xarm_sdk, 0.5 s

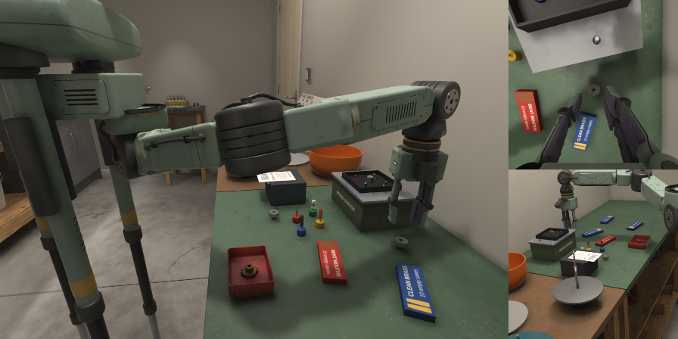R 807 -149 86, 0 0 -100, 98 -22 0, 38. Base. Camera 431 -610 382, 9 93 -35, 99 -10 -2
arm.set_servo_cartesian([807.1, -149.0, 86.4, -179.8, -0.2, 77.2])
arm.set_gripper_position(270)
base.move(0.0, 0.0, 0.0)

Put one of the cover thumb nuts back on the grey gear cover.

arm.set_servo_cartesian([807.1, -150.1, 75.3, -179.8, -0.2, 77.7])
base.move(-0.1, 0.0, 0.0)
